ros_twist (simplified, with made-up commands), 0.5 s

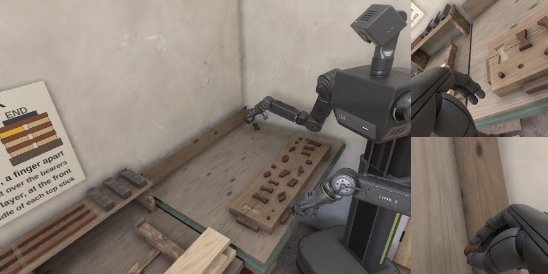R 275 -674 111, -13 -45 -88, 92 -39 7, 7, tips 12 32 104, 17 53 106, 4 50 106, -9 34 55, -18 33 50. L 458 174 155, 4 -3 -100, -82 57 -5, 50, tips 13 -8 104, 20 -70 105, 6 -71 106, -8 -34 55, -18 -33 50. Base. Camera 883 708 837, -18 -86 -47, -96 27 -11

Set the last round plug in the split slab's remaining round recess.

right_twist: {linear: {x: 0.097, y: 0.219, z: 0.001}, angular: {x: 0.14, y: 0.08, z: 0.48}}
right_gripper: {position: 0.000}
right_thumb: {thumb_x: 0.000, thumb_y: 0.000, thumb_z: 0.000}
right_index: {index_x: 0.000, index_y: 0.000, index_z: 0.000}
right_middle: {middle_x: 0.000, middle_y: 0.000, middle_z: 0.000}
right_ring: {ring_x: 0.000, ring_y: 0.000, ring_z: 0.000}
right_little: {little_x: 0.000, little_y: 0.000, little_z: 0.000}
left_twist: {linear: {x: 0.000, y: 0.000, z: 0.000}, angular: {x: 0.00, y: 0.00, z: 0.00}}
left_gripper: {position: 0.050}
left_thumb: {thumb_x: 0.000, thumb_y: 0.000, thumb_z: 0.000}
left_index: {index_x: 0.000, index_y: 0.000, index_z: 0.000}
left_middle: {middle_x: 0.000, middle_y: 0.000, middle_z: 0.000}
left_ring: {ring_x: 0.000, ring_y: 0.000, ring_z: 0.000}
left_little: {little_x: 0.000, little_y: 0.000, little_z: 0.000}
cmd_vel: {linear: {x: 0.000, y: 0.000}, angular: {z: 0.000}}
